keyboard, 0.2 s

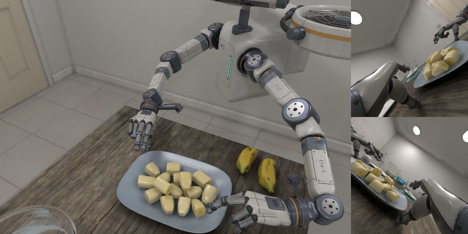R -101 577 602, -14 65 -75, -3 -76 -65, 95, tips 20 -4 125, 24 106 124, 6 106 125, -10 41 66, -21 39 60. L 122 579 362, -74 67 -6, 67 74 -8, 93, tips 14 3 125, 24 -103 125, 7 -106 125, -10 -40 66, -21 -39 59. Camera 1390, 0 60 80, 100 0 0

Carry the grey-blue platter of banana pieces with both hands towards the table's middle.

R> d2 r19 w11 thumb -1 -3 -2 L> d7 r19 w7 z3 thumb 0 2 -2 index 0 -1 0
